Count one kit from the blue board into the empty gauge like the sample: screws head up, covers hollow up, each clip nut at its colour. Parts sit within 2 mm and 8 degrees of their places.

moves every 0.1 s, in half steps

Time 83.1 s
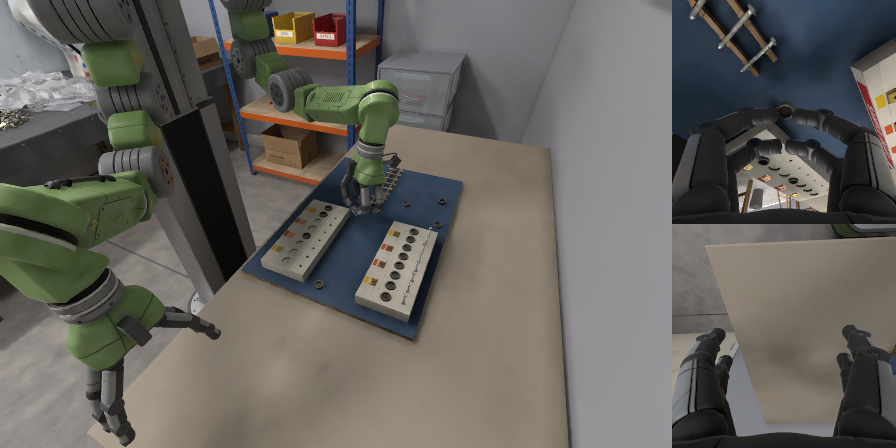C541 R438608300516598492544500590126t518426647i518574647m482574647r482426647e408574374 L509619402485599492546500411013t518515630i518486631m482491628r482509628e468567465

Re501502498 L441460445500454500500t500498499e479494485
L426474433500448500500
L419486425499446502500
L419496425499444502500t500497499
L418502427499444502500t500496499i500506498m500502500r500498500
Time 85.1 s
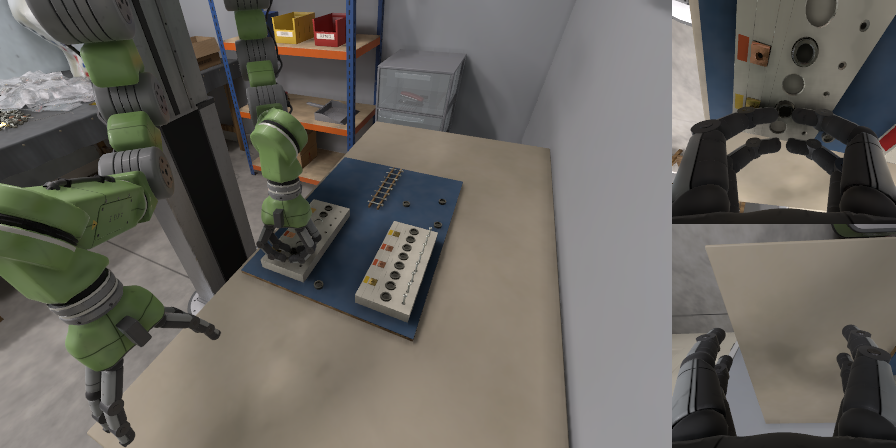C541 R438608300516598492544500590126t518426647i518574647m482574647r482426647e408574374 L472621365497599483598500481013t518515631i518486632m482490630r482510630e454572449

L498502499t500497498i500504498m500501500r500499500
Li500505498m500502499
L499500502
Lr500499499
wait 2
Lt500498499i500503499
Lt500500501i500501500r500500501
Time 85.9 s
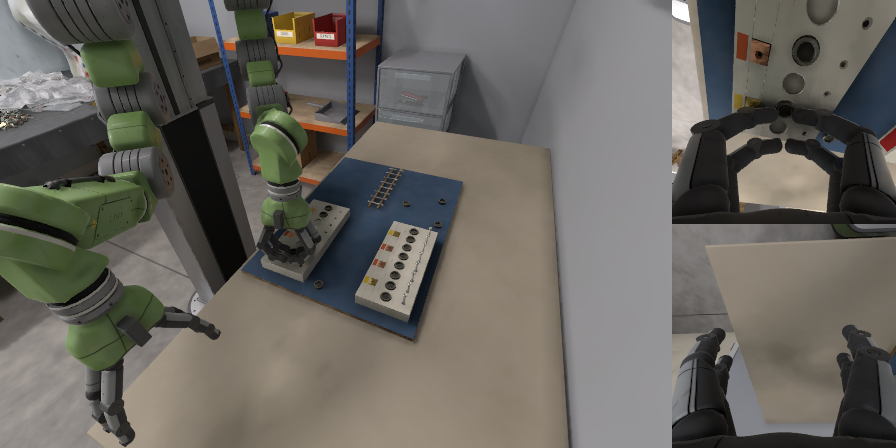C541 R438608300516598492544500590126t518426647i518574647m482574647r482426647e408574374 L472622364497599483598500481013t518515631i518486632m482491629r482509629e454572449

Lt500501500i500499500m500499500r500502501
Lt500502500i500498500m500498500r500503501
Lt500503500i500497500m500497500r500503500
Lt500504500i500495500m500493501r500506500
Lt500504499i500495499m500491501r500508500
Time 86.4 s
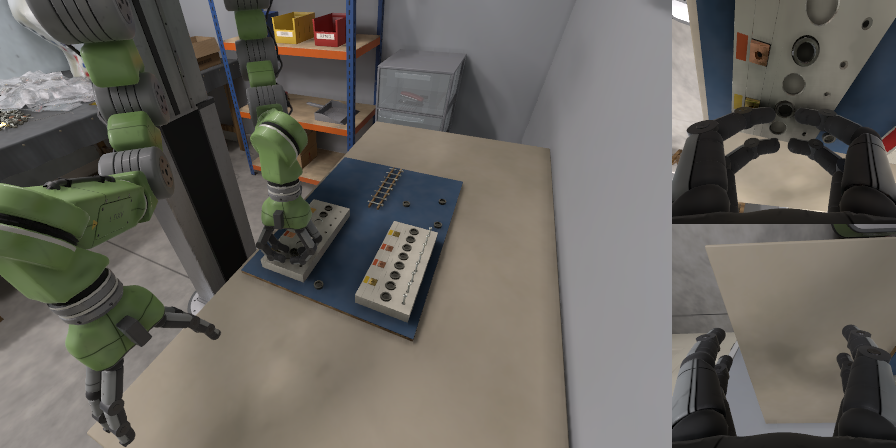C541 R438608300516598492544500590126t518426647i518574647m482574647r482426647e408574374 L472622365497599483598500481020t518519631i518483632m482487630r482514630e454572449

Lr500507501
Lr500505501
hold
Lm500499500
Lt500499500
L503494499500496500500
L507482495500492500500
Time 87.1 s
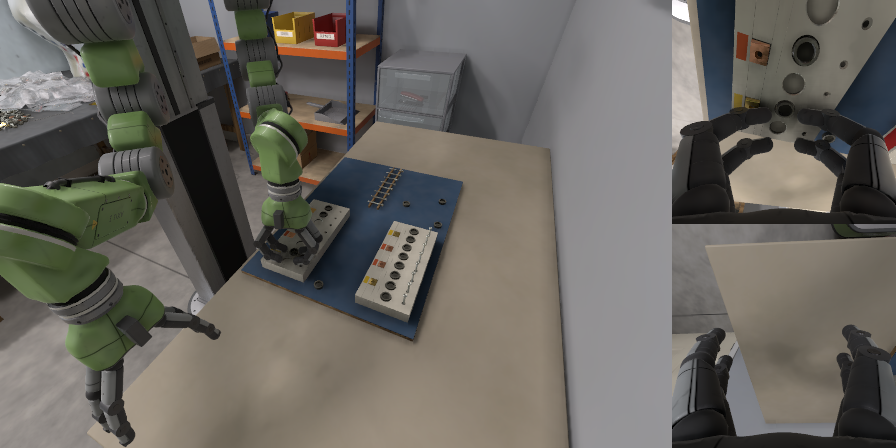C541 R438608300516598492544500590126t518426647i518574647m482574647r482426647e408574374 L472621364497599483598500482024t518520630i518480631m482481630r482520631e455572449

L514478485498486499500
L526486471498476499500
L539494459500466500500
L547500452500458500500
L547504452500458500500
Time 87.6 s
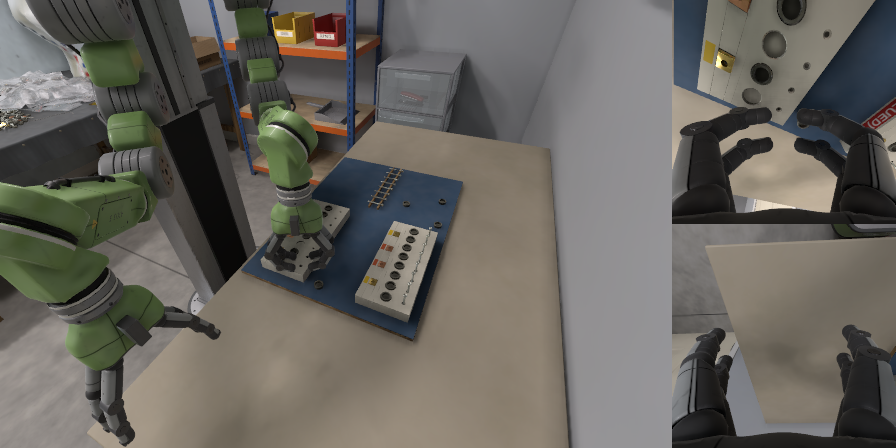C541 R438608300516598492544500590126t518426647i518574647m482574647r482426647e408574374 L479619357501599483600500503024t518520630i518480631m482480630r482520631e458566440

L541508458498460499500
L532514467498468499500
L522520480498478499500
L512516490498488499500
hold
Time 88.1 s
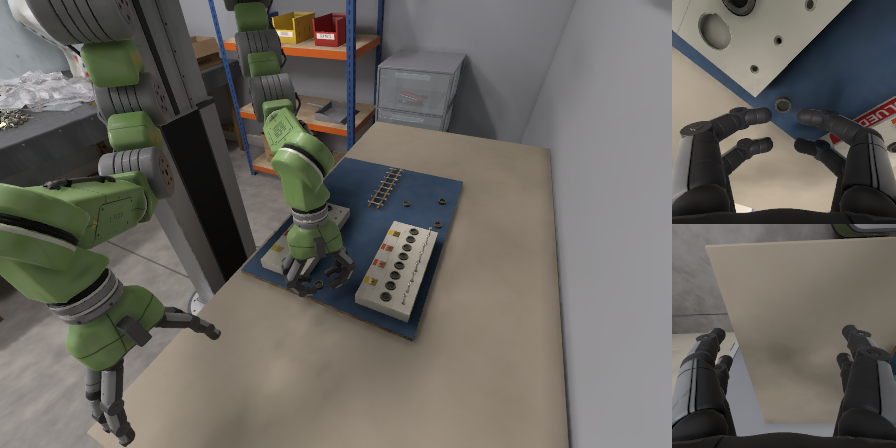C541 R438608300516598492544500590126t518426647i518574647m482574647r482426647e408574374 L489623347505599484595500532024t518520630i518480631m482480630r482520631e462561431

hold
hold
hold
L497508501
L497516501
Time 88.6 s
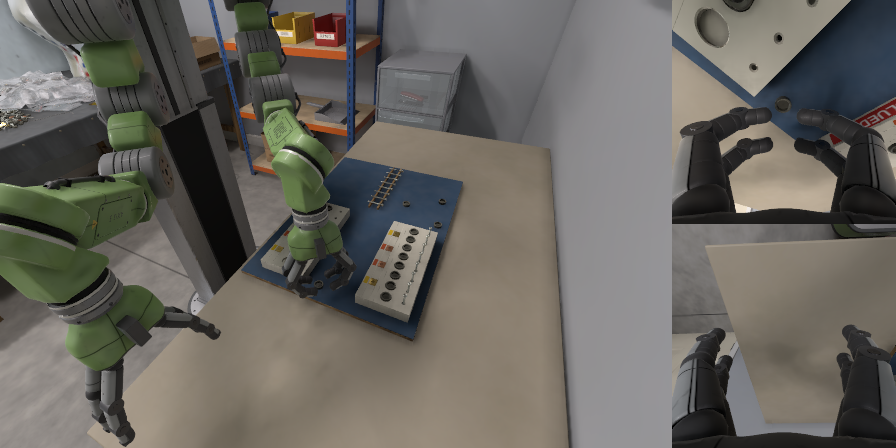C541 R438608300516598492544500590126t518426647i518574647m482574647r482426647e408574374 L489624347506598484594500533024t518520630i518480631m482480630r482520631e462561431

L497518501
L499512502
L498506504
hold
hold
hold
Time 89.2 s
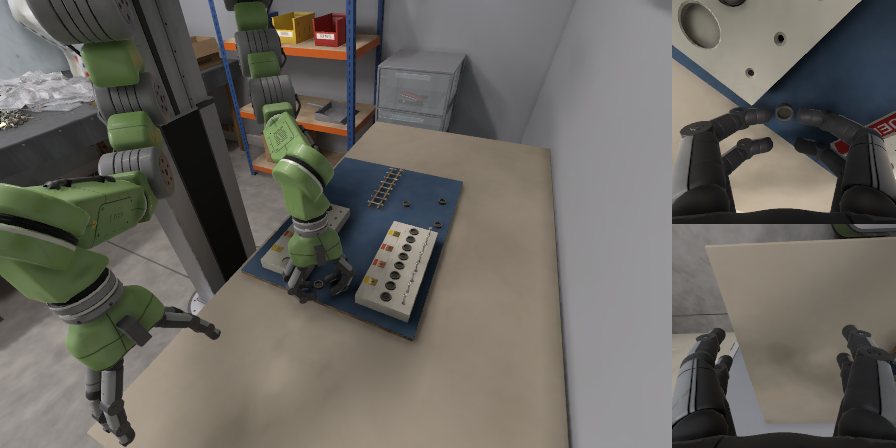C541 R438608300516598492544500590126t518426647i518574647m482574647r482426647e408574374 L488627347506599484595500533024t518520630i518480631m482480630r482520631e462561431

hold
Lt500495500i500505500m500504500r500495500
hold
Li500505500m500504500r500495500
Lt500497500i500505500m500504500r500495500
Li500504500m500504500
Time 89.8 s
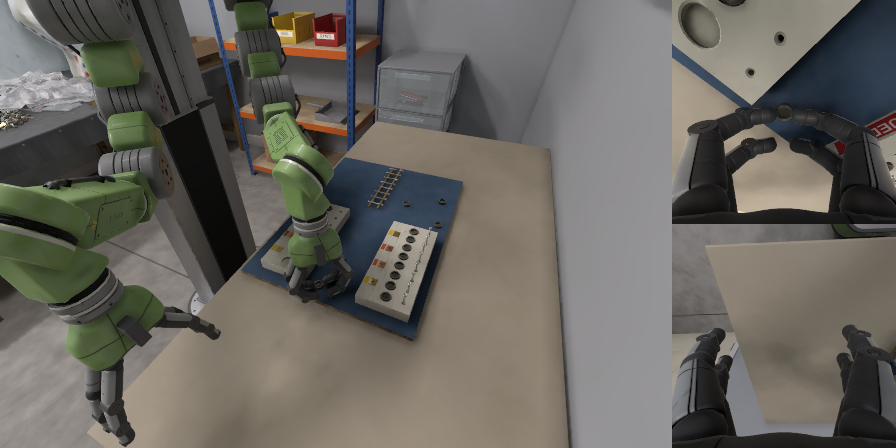C541 R438608300516598492544500590126t518426647i518574647m482574647r482426647e408574374 L488627347506598484594500533014t518515631i518485631m482485630r482514631e462561431

Lt500501500i500502499m500501500r500499499
Lt500499498i500505497m500503498r500497498
hold
L498490504t500496498i500505498m500504498r500495498
L495472506
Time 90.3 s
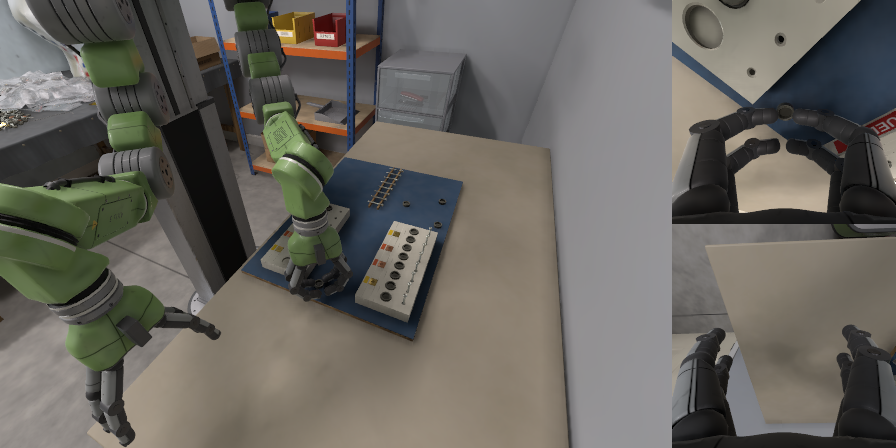C541 R438608300516598492544500590126t518426647i518574647m482574647r482426647e408574374 L488626347506599484594500533013t518515630i518486630m482489628r482509629e462561431

L480458517i500505498
L460458534i500506498
L442468547m500501500
L435482552
L441496549
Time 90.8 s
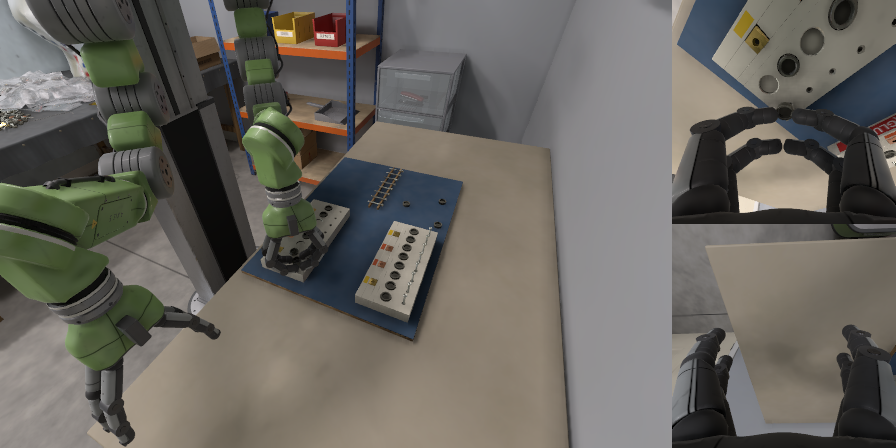C541 R438608300516598492544500590126t518426647i518574647m482574647r482426647e408574374 L476618356506598483594500533013t518515630i518486631m482491628r482508628e456568440

L456508538
L472510524
L487506512
hold
hold
hold
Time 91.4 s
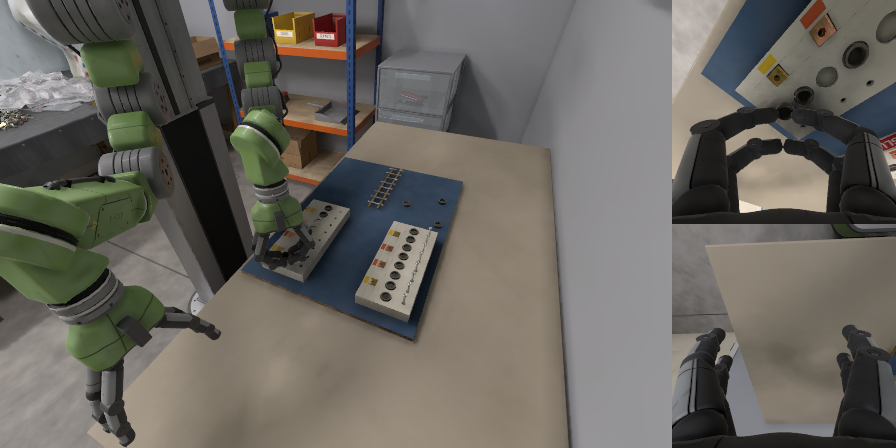C541 R438608300516598492544500590126t518426647i518574647m482574647r482426647e408574374 L471619360506598484594500533013t518515630i518486631m482491628r482508628e452571445

L499504497
L501510494
L502510496
L503504499
L500502500
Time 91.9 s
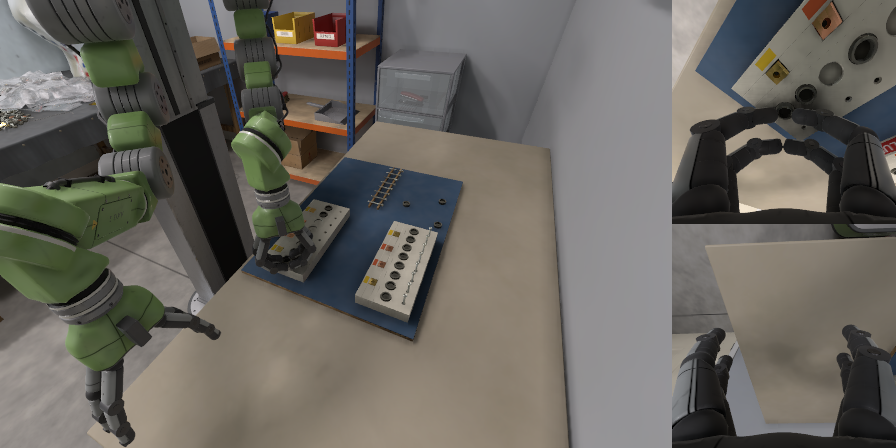C541 R438608300516598492544500590126t518426647i518574647m482574647r482426647e408574374 L471621359506599484594500533013t518515630i518486631m482491628r482508628e453571444

L500502500
hold
L499502502
hold
L499500502t500497499m500499501r500501501
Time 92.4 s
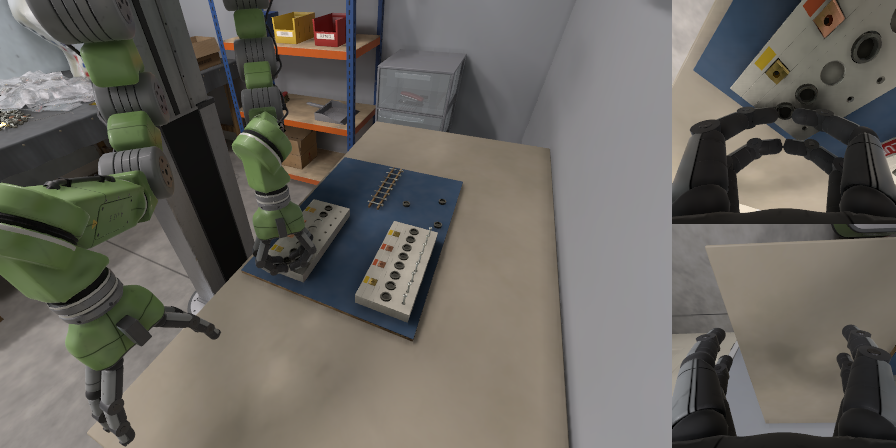C541 R438608300516598492544500590126t518426647i518574647m482574647r482426647e408574374 L471622359506598484594500533013t518515630i518486631m482491628r482508628e453571444

hold
Li500506497m500501500r500499500
Li500505498m500501500r500499500
Lt500499500i500502500
Lt500501500i500499500m500499500r500501500
Lt500502500i500498500m500498500r500502500
Lt500503500i500497500m500497500r500503500
Lt500503500i500497500m500496500r500504500
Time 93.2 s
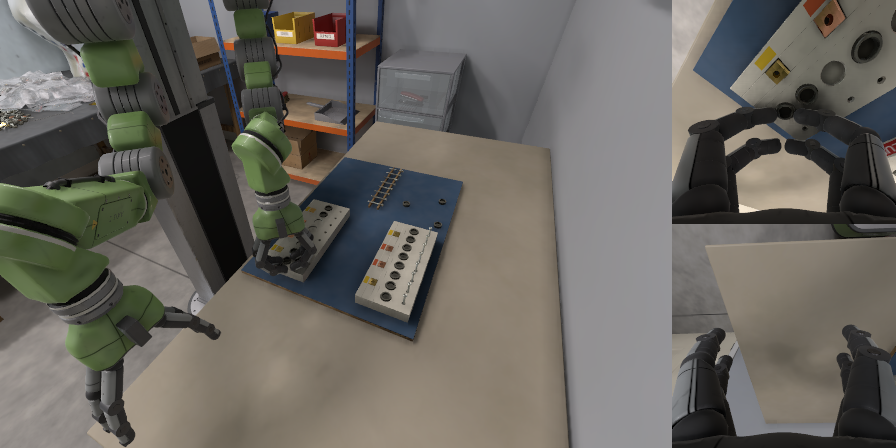C541 R438608300516598492544500590126t518426647i518574647m482574647r482426647e408574374 L471622359506599484594500533016t518517631i518485631m482490629r482509628e453571444

Lt500506500i500493500m500492500r500508500
Lm500492501r500509501
Lt500503500i500496500m500494502r500508502
Lm500496502
L501496503500498500500t500499500
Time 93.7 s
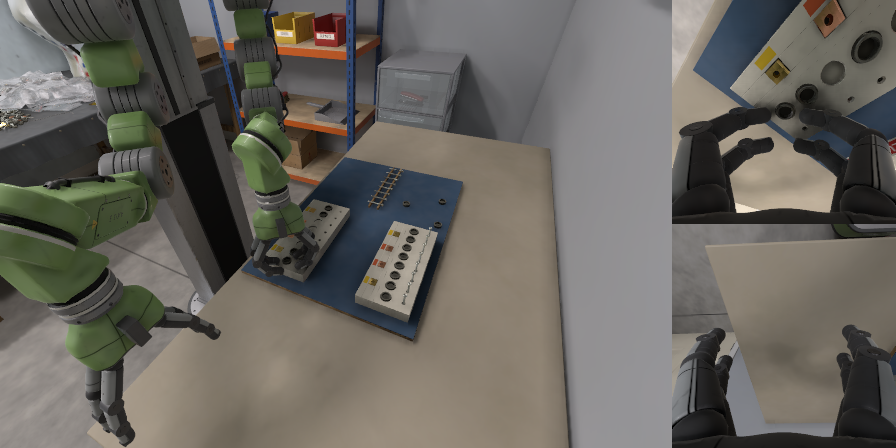C541 R438608300516598492544500590126t518426647i518574647m482574647r482426647e408574374 L471622359506599484594500533027t518522631i518479631m482481630r482519630e453571444

L504480505500494500500
L512462506498488499500t500498500i500501500
L537456516500476500500
L563462526500466500500
L588474534500458500500
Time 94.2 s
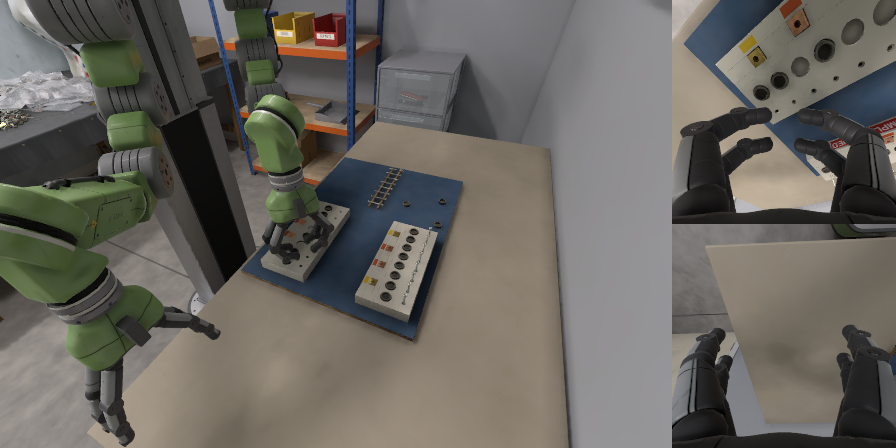C541 R438608300516598492544500590126t518426647i518574647m482574647r482426647e408574374 L482613362509598485586500552024t518520630i518480631m482480631r482519630e455569445

L604484542500452500500
L611492546500450500500
L611496546500450500500
L611498546501448498500
L611498546501448498500
